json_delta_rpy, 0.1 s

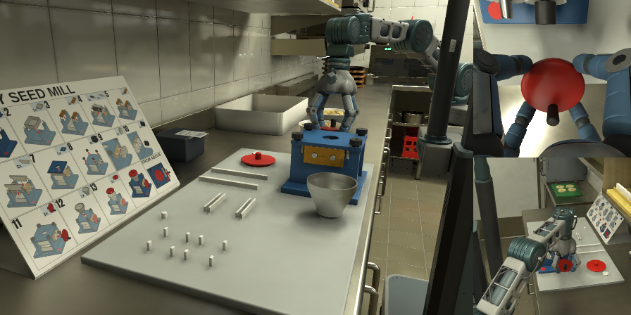R -235 447 966, -11 1 -99, 73 68 -7, 72, tips 0 -45 157, 46 0 157, 0 46 157, -44 0 157. Base. Camera -1287 323 1199, 89 35 -30, 36 -93 1

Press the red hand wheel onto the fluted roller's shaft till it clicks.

{"arm": {"position": {"x": -2.2, "y": -3.9, "z": -1.9}, "rotation": {"roll": 0.2, "pitch": 5.6, "yaw": 0.0}, "grip": 0.36, "middle": {"middle_x": 0.0, "middle_y": -0.9, "middle_z": -0.4}}}
